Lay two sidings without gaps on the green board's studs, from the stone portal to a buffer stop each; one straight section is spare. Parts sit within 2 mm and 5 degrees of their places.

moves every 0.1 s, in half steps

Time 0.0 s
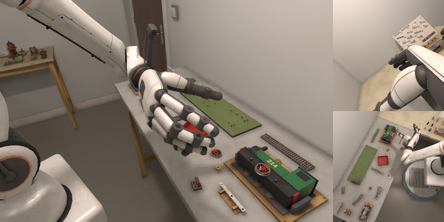C532 R518560345591532472473493404136t521485675i530648677m506649678r482650673l460647646e417480335

hold
Ri499500500m500498500
Ri497500500m500473498r500485502l500497502
Ri494500500m501437479r501441491l502469509
Ri493500499m502424446r502417458l509424494
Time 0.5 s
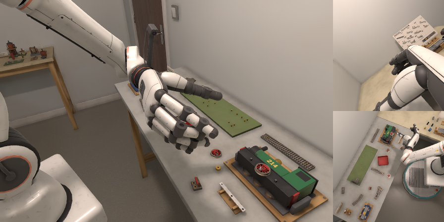C532 R518560345591532472473493404117t521484675i525648677m506598665r483606670l462625654e417480335

Rm503447440r503431425l510415454
Rm502479458r502470436l506447436
Rm501495484l501486452
Rm500498491r501500492l500501482
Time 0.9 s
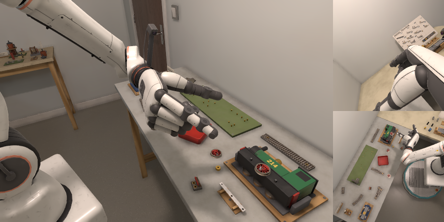C532 R518560345591532472473493404097t521484675i522643678m509562611r485557596l469554591e417480335

Rm500500494r501500497l501500495
Rl501500497
R503500503500498500500l501500497
R507502507501496499500l501501498
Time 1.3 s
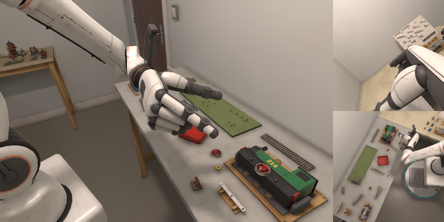C532 R519560345591532473474494404097t521484675i522643678m509562606r486557594l470554587e417480335

R512502513504494499500l501501498
R516502518506490500500l500501499
R520504525506486500500l500501499
R523506533507484499500
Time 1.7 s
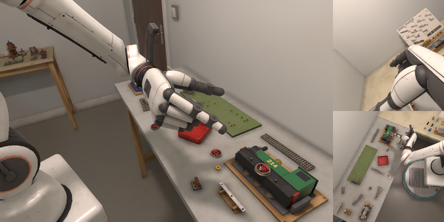C532 R523561351593532481481497402097t521484675i522643678m509562606r486557594l470555585e417480335

R526506541509482498500
R530504549509478498500
R531504556508474501500
R531506566510470502500
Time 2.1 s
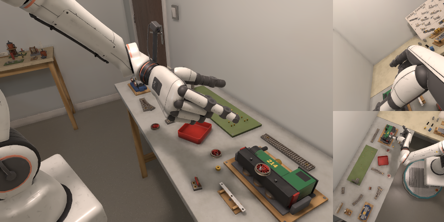C532 R530562363595532498497504400097t521484675i522643678m509562606r486557594l470555585e418480336

R532506576510466502500
R530504583507462502500
R527504591507460502500
R521504599507458505500
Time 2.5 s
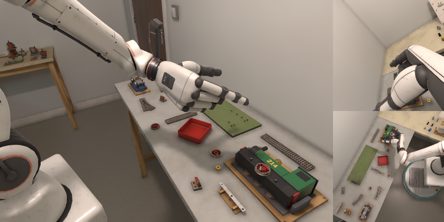C532 R536563383591532525523509403097t521484675i522643678m509562606r486557594l470555585e418480337

R515504607505454506500
R506502612502450506500
R497504617501448507500
R486504620498448507500
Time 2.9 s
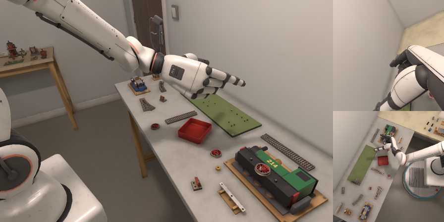C532 R537565410576535555554512417097t521484675i522643678m509562606r486557594l470555585e418480337

R473508617495446507500
R462510614494444508500
R452512609491444508500
R443514601488444508500
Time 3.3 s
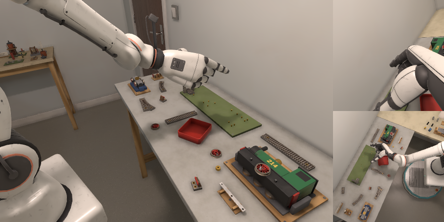C532 R527568436548542577581511443097t521484675i522643678m509562606r486557594l470555585e418481338

R435518592485446508500
R431520579484446506500
R434520564481448506500
R442518546480450504500
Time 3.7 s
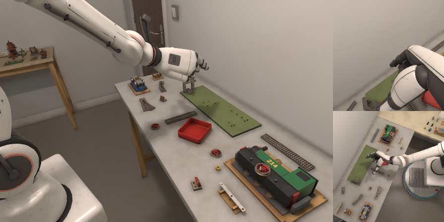C532 R511573453516555582597509475097t521484675i522643678m509562606r486557594l470555585e418481338

R448512532480454502500
R459512517479460500500
R467512505479464500500
R472512495479466500500
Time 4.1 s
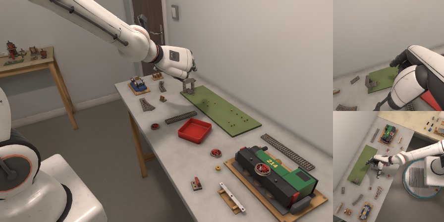C532 R502578456493568573600507503097t521484675i522643678m509562606r486557594l470555585e419481337

R477510489479470497500
R481512485479474497500
R484512482480476499500
R487512479482480497500
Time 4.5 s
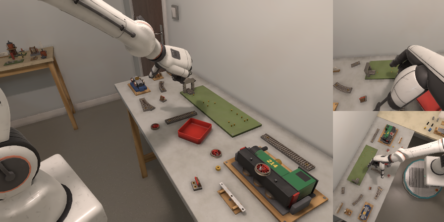C532 R497581452482578560598507521097t521484675i522643678m509562606r486557594l470555585e419480337

R491510478485484498500
R493510480486486499500
R494508481487488501500
R495508483489490499500
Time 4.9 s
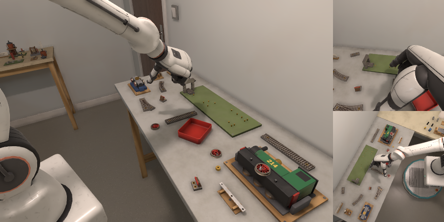C532 R496584448477584549595509529097t521484675i522643678m509562606r486557594l470555585e419480336

R498504486492492499500
R499502490
hold
hold
R499498499
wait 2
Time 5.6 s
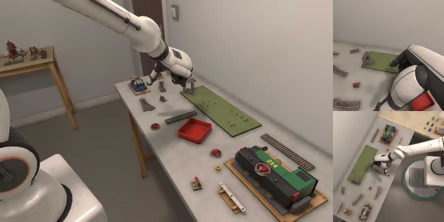C532 R495585446476585546594510531097t521484675i522643678m509562606r486557594l470555585e419480336

hold
hold
R499498496
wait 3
R501494510499498499500t500505501i500497500
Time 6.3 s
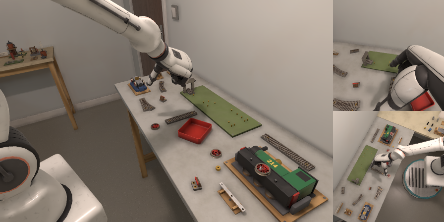C532 R495585446476585546594510531097t521484675i522643678m509562606r486557594l470555585e419480336

R500492527t500510501i500491500
R499498559497498497500t500514501i500492499
R496508589496498496500t500513500i500494498
R489520606498496494500t500512500i500493499
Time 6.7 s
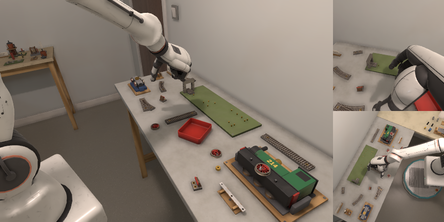C532 R495585458477587544594509533076t522499677i522632678m509562606r486557594l470555585e423482343

R479526606498496494500t500513500i500488500
R466528597499498493500t500513500i500486500
R452530582499498493500t500512500i500487499
R440532559499496493500t500509499i499487491
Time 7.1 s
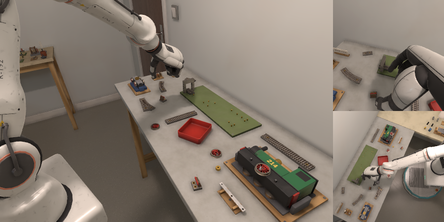C532 R489592479479589541593506535053t522515677i522616678m509562606r486557594l470555585e428487358

R432534538499496493500t500509493i500487483
R427534520499498493500t500510485i502489481
R426534507499498496500i501497491
R430534493499496496500t500503491i501498495
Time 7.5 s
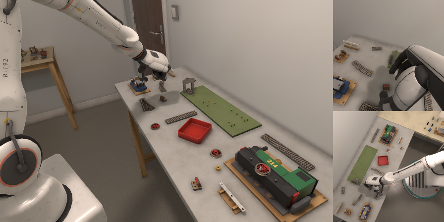C532 R473600485482591538593502538032t522528663i523601658m509562606r486557594l470555585e424488362

R437534486499498496500t502506491i500501501
R447530485499498499500t502511491i501496499m500500498r500500498l500500499
R461526486499498499500t500501497i500499499m500500499r499500500l500500499
R478520487t499500503i500498499
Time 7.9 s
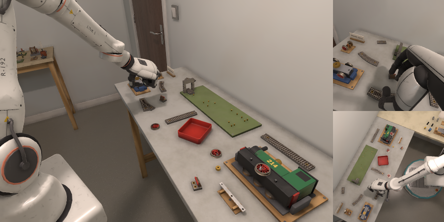C532 R462607483484592537592500539023t523536654i524599657m509562605r486557593l470555584e420488363

R488512492t500498500i500501499m500500501r500500501l500500501
R496506496i500501500
Rt501500498
hold
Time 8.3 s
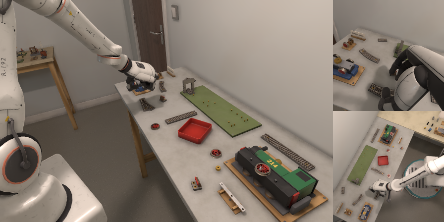C532 R460609482484592537592500539026t523534654i524600656m509562605r486557594l469555585e420488363

hold
hold
hold
R503496497
hold
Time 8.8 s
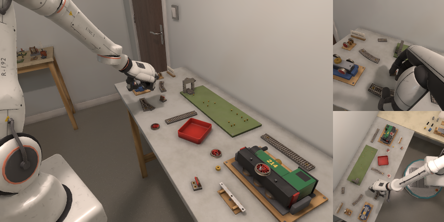C532 R461609482484592537592500539026t524534655i523600656m509562605r486557594l469555585e420488363

hold
hold
R499502496
R499514496e500516500
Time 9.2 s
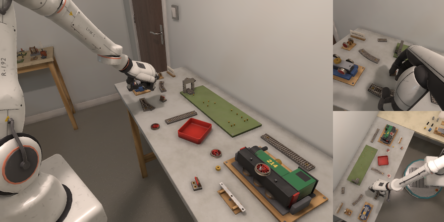C532 R461609482484592537592500539026t524534655i523600656m509562605r486557594l469555585e420488363

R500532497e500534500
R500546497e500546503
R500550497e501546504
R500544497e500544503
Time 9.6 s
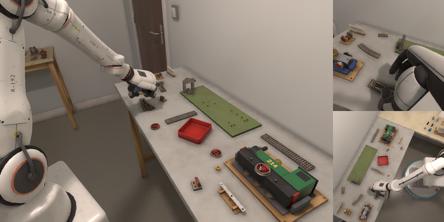C532 R461620482484592537592500539026t524534655i523600656m509562605r486557594l469555585e420497364

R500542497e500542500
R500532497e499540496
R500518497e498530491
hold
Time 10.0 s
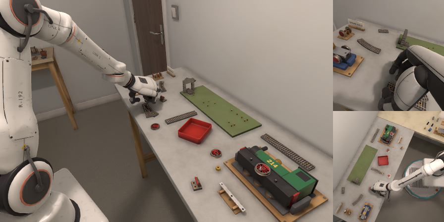C532 R461626482484592537592500539026t524534655i523600656m509562605r486557594l469555585e420505363

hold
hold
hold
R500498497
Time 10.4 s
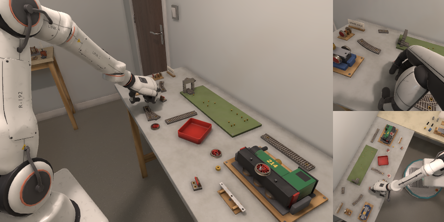C532 R461625482484592537592500539026t524534655i523600656m509562605r486557594l469555585e420505363

R502494493499500499500
R504488483496500498500
R511486461488500495500
R519488440482498492500
